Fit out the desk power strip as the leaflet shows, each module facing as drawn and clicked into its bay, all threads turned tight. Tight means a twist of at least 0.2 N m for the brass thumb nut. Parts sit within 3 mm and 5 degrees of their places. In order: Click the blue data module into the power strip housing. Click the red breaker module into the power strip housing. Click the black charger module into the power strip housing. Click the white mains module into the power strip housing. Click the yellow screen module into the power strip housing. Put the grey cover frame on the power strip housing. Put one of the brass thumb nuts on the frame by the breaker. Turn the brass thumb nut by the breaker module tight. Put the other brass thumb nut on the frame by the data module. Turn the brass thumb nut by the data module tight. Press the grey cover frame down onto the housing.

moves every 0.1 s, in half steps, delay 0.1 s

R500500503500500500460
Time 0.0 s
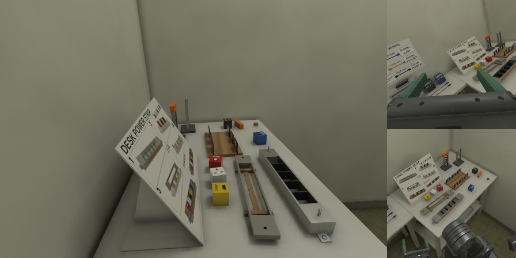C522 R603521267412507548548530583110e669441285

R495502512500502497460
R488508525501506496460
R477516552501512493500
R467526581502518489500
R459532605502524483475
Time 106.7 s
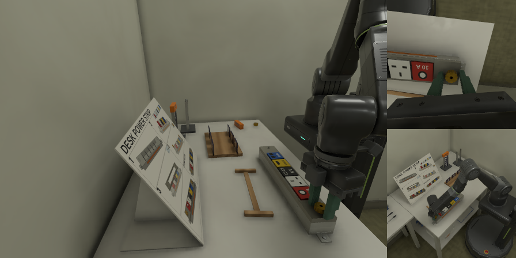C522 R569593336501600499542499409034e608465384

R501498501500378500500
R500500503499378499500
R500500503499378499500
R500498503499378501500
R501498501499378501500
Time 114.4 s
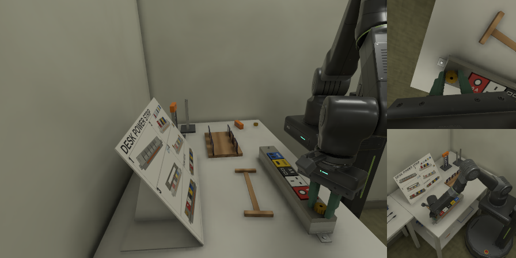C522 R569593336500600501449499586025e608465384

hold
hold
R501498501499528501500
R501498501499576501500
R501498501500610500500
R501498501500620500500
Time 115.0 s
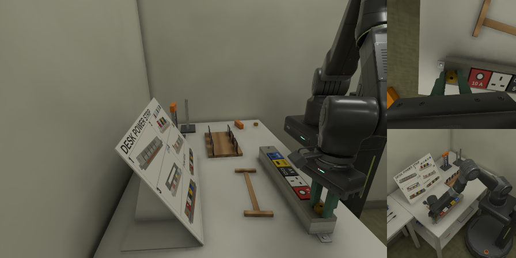C522 R569593336500600501494499600025e608465384

R501498501500622500500
R501498501500622500500
R501498501500622500500
R501498501500622500500
R500498500500622500500
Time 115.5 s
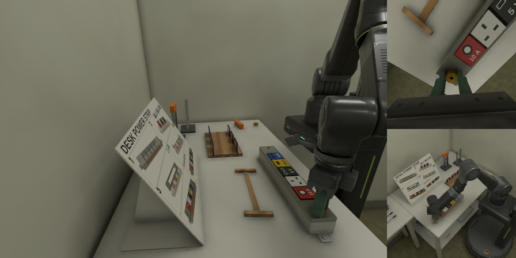C522 R569593337500600500587499549025e608465384

R500498500500622500500
R500498500500622500500
R500498500500622500500
R500498500500622500500
R500498500500622500500
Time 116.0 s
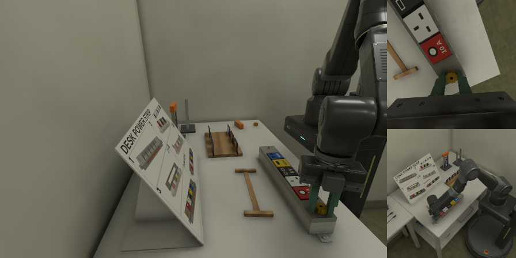C522 R569593337501600500582500443025e607465384

R500498500500622500500
R500498500501622501500
R500498500501622501500
R500498500500622500500
R499498501500624500500
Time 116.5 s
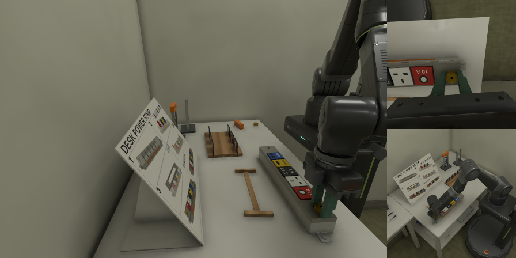C522 R569593336500600500484500401025e608465384

R499498501500624500500
R499498501500596500500
R499498501500548500500
hold
hold
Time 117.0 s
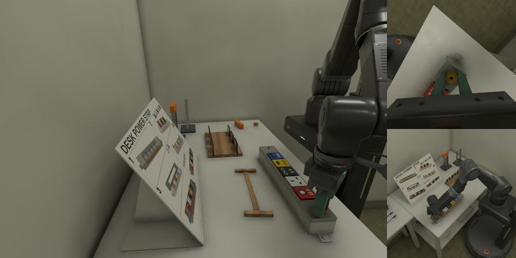C522 R569593336500600500426500433025e608465384

R499498501500520500500
R499498501500542500500
R499498501500552500500
R500498503500552500500
R500498503500554500500
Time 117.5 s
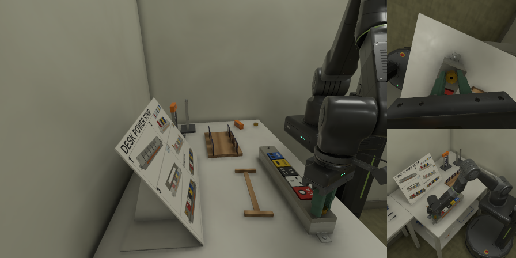C522 R569593336500600500408500461025e608465384

R500498503500554500500
R500498503500554500500
R500498500500552500500
R500498500500540500500
R500498500500526500500
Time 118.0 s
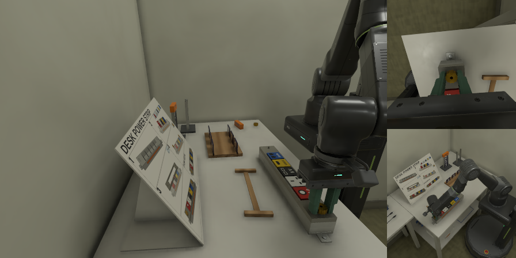C522 R569593336500600500400500504024e608465384

R500498503500520500500
R500498503500520500500
R500498503500520500500
R500498503500518500500
R500498503500514500500
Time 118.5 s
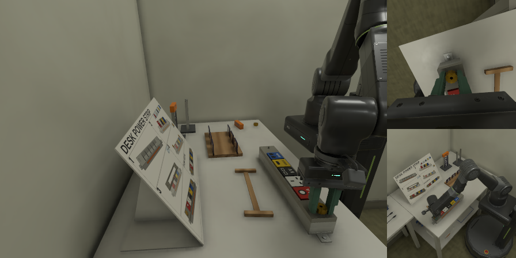C522 R569593336500600500402500520024e608465384

hold
hold
R501498501500502500516
hold
hold
hold
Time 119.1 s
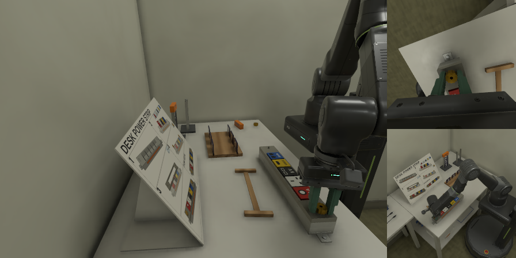C522 R569593336500600500403500522040e608465384

hold
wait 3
R500492503500500500506
R500482503
R500466503
R499452510500496500500
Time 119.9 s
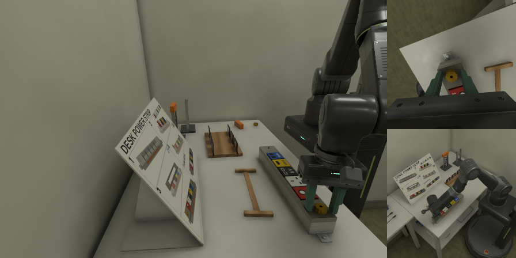C522 R569591337500600500403500523040e608463386

R498448541498480496500
R495456577497464492500
R491470605495450490500
R492486619495444490500
R494498626495442490500
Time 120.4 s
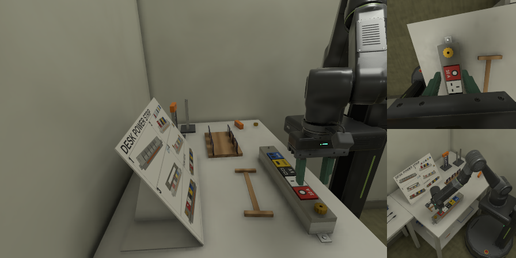C522 R567580354506600498400506494046e607452401

R495502628494440492500
R496504626494440495500
R499504626493442496500
R501504627493442496500
R501504627493442496500
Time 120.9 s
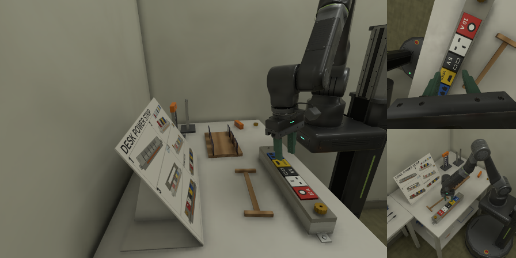C522 R566581387513599497418509443046e603445416

R504504627491442498500
R504504627490444499500
R508504628490444499500
R509504627490442502500
R512504627490442502500
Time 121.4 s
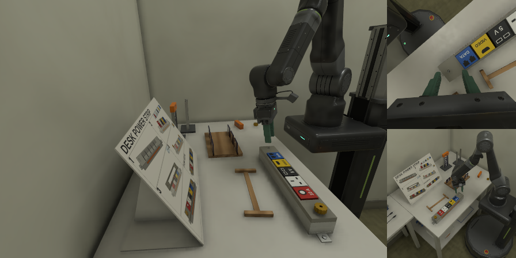C522 R567583424517598495463502407046e599442432

R512502627492442503500
R515502627492442506500
R518502627492442506500
R519504625493440507500
R519502625492440509500
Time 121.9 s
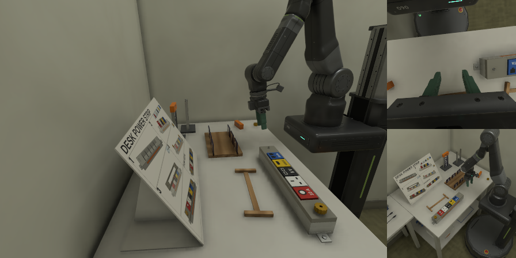C522 R571583454515599494509492401046e597440449

R522502625493440510500
R525502625496440510500
R526504623499440513500
R526504620501440514500
R526510620504440514500
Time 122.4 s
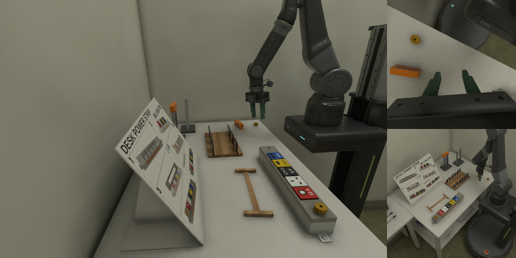C522 R577584487508599494561491421046e598440468

R527516616506444514500
R522530592506456511500
R516542560506470505500
R506542529506484503500
R500532508
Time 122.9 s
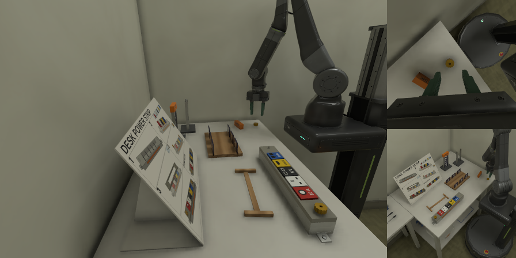C522 R583592510501600499587499450046e593446485

R500516500
hold
hold
hold
hold
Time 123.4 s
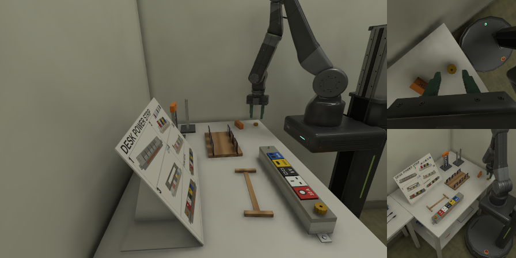C522 R583595510500600500587500451046e591447486

hold
R500500497
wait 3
R501508499
R503518497
R503530497
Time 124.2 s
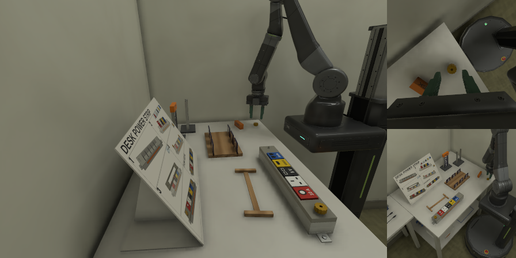C522 R583596510500600500587500451046e589449487

R501540499
R501538499
R501528499
R501516499
R501508499
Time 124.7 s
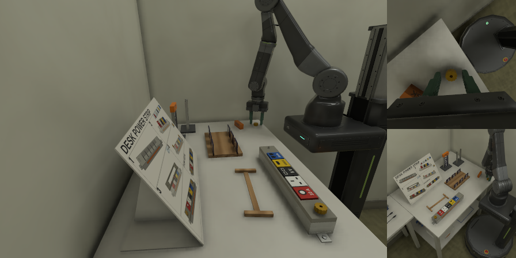C522 R583605510500600500587500451046e581456492

hold
R501500499
R501500499499500501465
hold
R503498500500500500500
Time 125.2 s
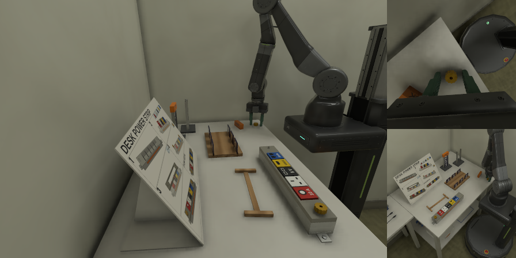C522 R583606510500600500587500451046e581456492

R501498499
hold
hold
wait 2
R501494499
R501484499
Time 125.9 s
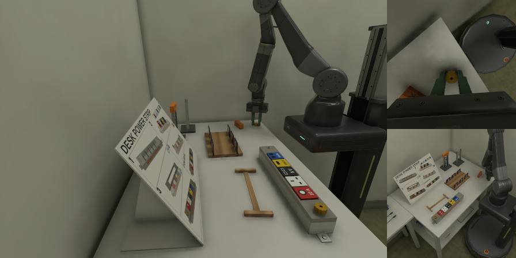C522 R583606510500600500587500451025e581456492

R501468499
R500454492500494500500
R491442462499472499500
R484438429498446496500
R478450399497422494500
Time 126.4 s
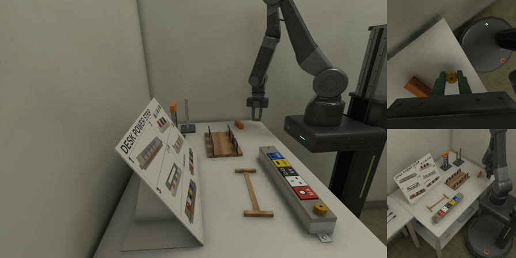C522 R582595505501600499593499464025e591445479

R476464381496408496500
R474472374494402497500
R477476374494400497500
R478478372493400499500
R481480372494402500500
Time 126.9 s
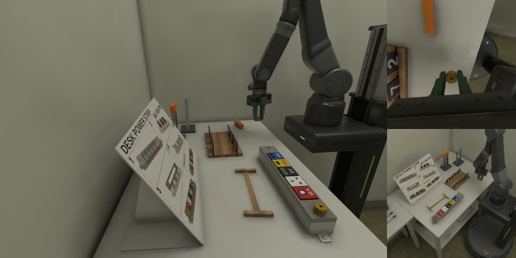C522 R575586474505600500588495547025e598439455

R482480371493402502500
R485480370493400502500
R486482369494400503500
R489486369494400503500
R494494373496404504500
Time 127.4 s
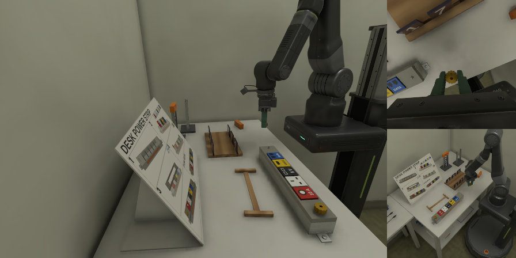C522 R571581440503600501517498599025e607438438

R496506386496414504500
R497524419496440504500
R498536455496466502500
R499532483497486500500
R498520496
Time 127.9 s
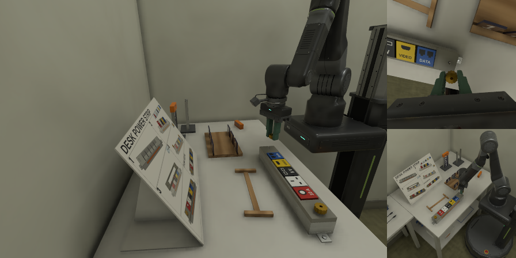C522 R570586418500600500461500592025e604442425

R500508500
hold
R501500501
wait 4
R502498504
hold
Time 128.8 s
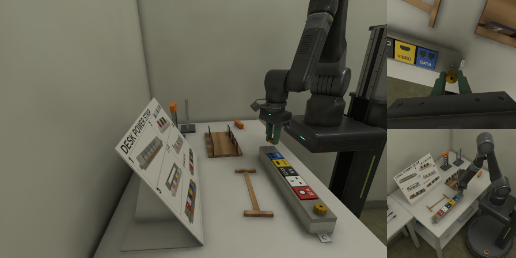C522 R570588418500600500461500592025e603442424

hold
hold
R491504498
R483510495501500501500
R483510495
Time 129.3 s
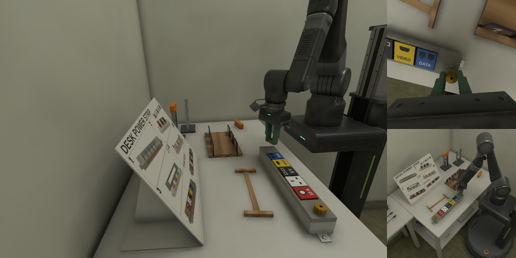C522 R568589417500600500461500592025e601444423

R489508498
R496506499
R500508500
R500508500
R501508501
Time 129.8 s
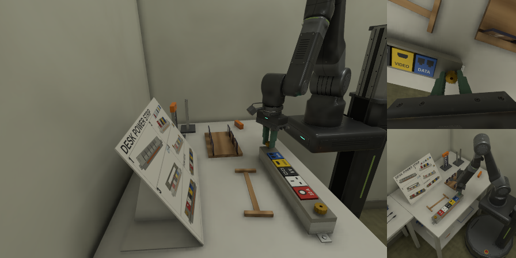C522 R567591417500600501461499592025e598445421

R501508501
R501508501
hold
hold
R500504500499548501500
R500504500499596501500
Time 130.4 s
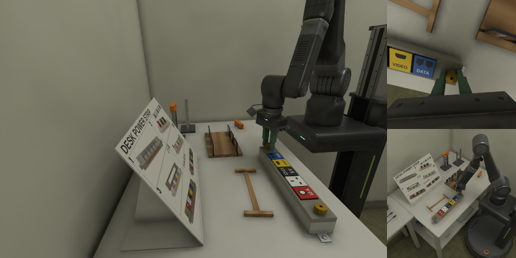C522 R567592417500600501464499593025e597446420

R500504500499618501500
R500504500499620501500
R500504500499622501500
R500504500499622501500
R500504497499620501500
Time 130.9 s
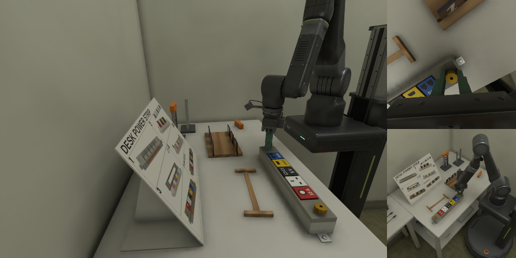C522 R567592417500600501573500569025e597446421

R500502497499620501500
R500502497499620501500
R499502499499620501500
R497502497500620503500
R497502497500622503500
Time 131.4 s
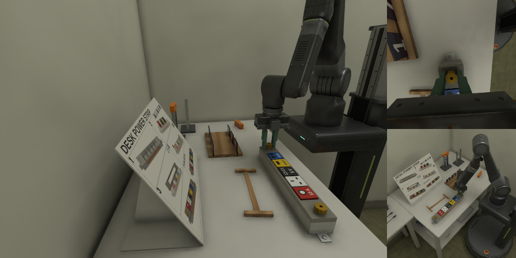C522 R567592417500600501598500478025e597446420

R497502497500622503500
R497502497500620503500
R496502499500620503500
R496502499500620503500
R496502499500620503500
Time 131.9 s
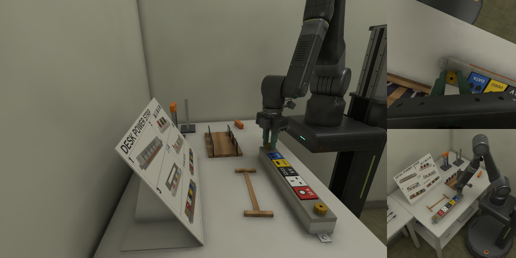C522 R568592417501600501525501403025e597446420

R496502499500620503500
R494502500500622503500
R494502500500622503500
R496502502500620503500
R496502502500620503500
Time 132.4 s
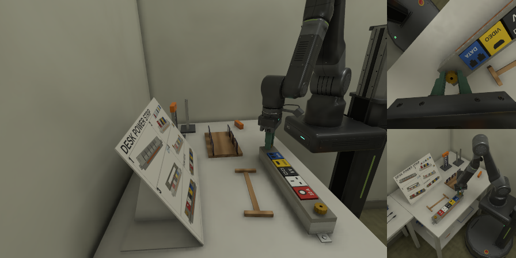C522 R567592417501600500425501434025e597446420

R496502502500622503500
R496502502500622503500
R497502503500620503500
R497502503500612503500
R499502501501572501500
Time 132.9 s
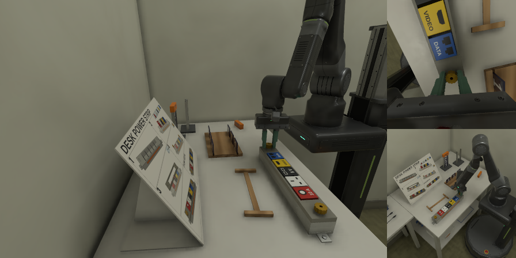C522 R567592417500600500407500536025e597446420

R499502501500528500500
hold
hold
R501500501
hold
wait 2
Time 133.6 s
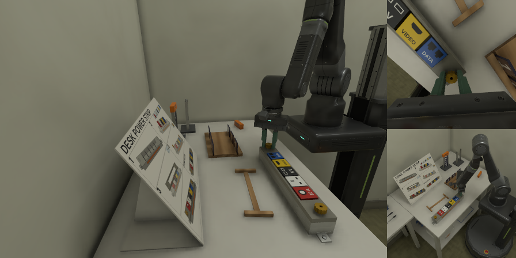C522 R567592417500600500417500555025e597446420

R501500501500500500510
hold
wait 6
R500500500500496500500
R499500501499460501500
R499500501499414501500
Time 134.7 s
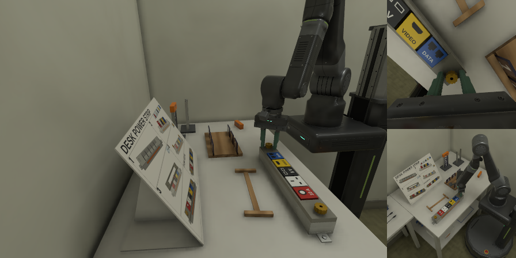C522 R567592417500600500411500545035e597446420

R500500503500386500500
R501500501500378500500
R501500501500378500500
R501498501499378499500
R501498501499378499500
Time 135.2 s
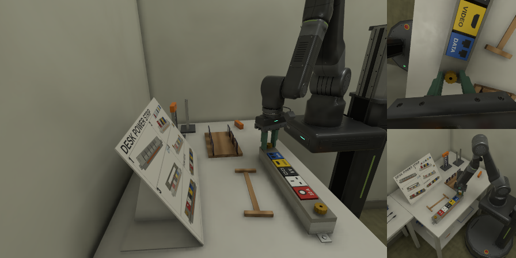C522 R567593417500600500418500442035e597446420

R500500500499378501500
R501500501499378501500
R501500501500376500500
R501498501500376500500
R501500501500378500500
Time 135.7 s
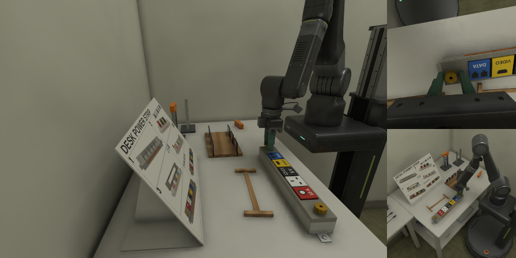C522 R567593417501600500518499402035e597446420

R501500501500378500500
R499500501500378500500
R499498501500378500500
R501498501500378500500
R501500501500378500500
